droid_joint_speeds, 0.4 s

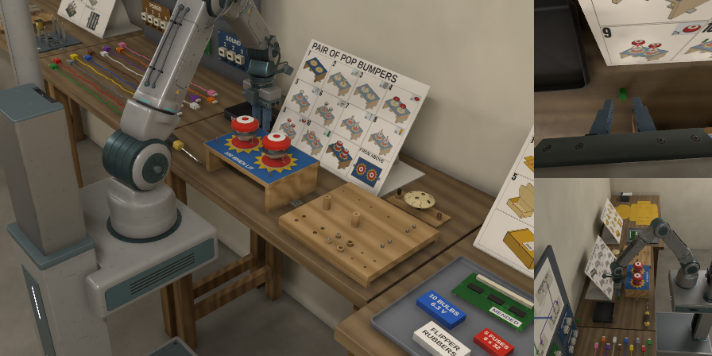R joints -7 31 14 104 -10 46 26, 537 152 37, -1 0 -100, -1 -100 0, 30. Torso joints 511. Base. Camera -474 -1009 821, 56 63 -53, 75 -66 1

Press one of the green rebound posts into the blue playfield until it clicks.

[-0.01, 0.04, -0.01, 0.00, -0.01, -0.05, 0.01, 0.73, 0.000, 0.000, 0.000, 0.000]
